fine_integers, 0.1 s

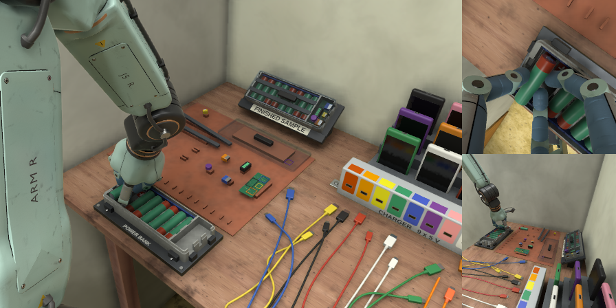R 370 -62 40, 32 28 -90, -64 -64 -43, 17, tips 0 -20 147, 12 9 146, -11 9 144. Camera -254 -161 608, 78 -12 -62, -13 -99 4
36992,-6169,3975,-25171,10616,-2731,1664,0,-1993,14697,1181,917,14621,-1119,855,14450

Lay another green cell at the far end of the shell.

36995,-6167,4014,-25169,10614,-2737,1586,0,-1944,14548,1480,819,14521,-1571,905,14551
